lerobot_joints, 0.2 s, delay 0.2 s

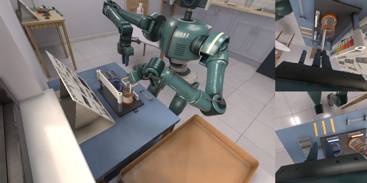R joints 114 51 -107 130 -76 83 -99, 335 -173 146, 0 0 -100, 9 100 0, 22. L joints 62 30 -49 103 95 -80 -32, 442 9 179, -6 -71 -70, 100 -8 0, 7. Torso joints 382. Base. Camera 818 428 599, -53 -52 -67, -74 67 7
{"right_j1.pos": 114.5, "right_j2.pos": 50.8, "right_j3.pos": -106.7, "right_j4.pos": 129.8, "right_j5.pos": -76.5, "right_j6.pos": 82.6, "right_j7.pos": -98.9, "right_grip.pos": 20, "left_j1.pos": 61.5, "left_j2.pos": 30.4, "left_j3.pos": -48.8, "left_j4.pos": 103.0, "left_j5.pos": 94.6, "left_j6.pos": -80.4, "left_j7.pos": -32.1, "left_grip.pos": 6, "t1.pos": 381.6, "forward.pos": 0.0, "left.pos": 0.0, "turn_left.pos": 0.0}

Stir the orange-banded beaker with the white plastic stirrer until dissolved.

{"right_j1.pos": 114.5, "right_j2.pos": 50.7, "right_j3.pos": -106.7, "right_j4.pos": 129.8, "right_j5.pos": -76.5, "right_j6.pos": 82.6, "right_j7.pos": -98.8, "right_grip.pos": 20, "left_j1.pos": 63.9, "left_j2.pos": 25.0, "left_j3.pos": -50.3, "left_j4.pos": 95.6, "left_j5.pos": 93.0, "left_j6.pos": -80.6, "left_j7.pos": -34.0, "left_grip.pos": 0, "t1.pos": 381.6, "forward.pos": -0.2, "left.pos": 0.0, "turn_left.pos": 0.0}
